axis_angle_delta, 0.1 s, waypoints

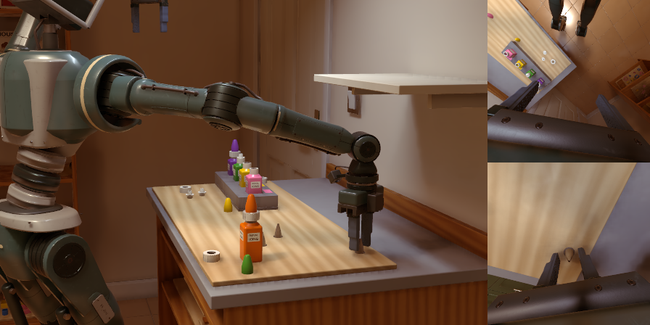R 277 -748 894, -1 -1 -100, 100 -3 0, 36. L 412 60 1359, 0 0 -100, 0 100 0, 110. Base. Camera -931 -1433 1320, 75 63 -18, 64 -77 0

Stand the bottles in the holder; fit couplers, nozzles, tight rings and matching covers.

right position: 0.0 0.0 -0.9; rotation: -0.02 -0.99 -0.12 0.4; gripper: 1.2
left position: -0.1 0.0 0.0
base: -0.1 0.0 0.0
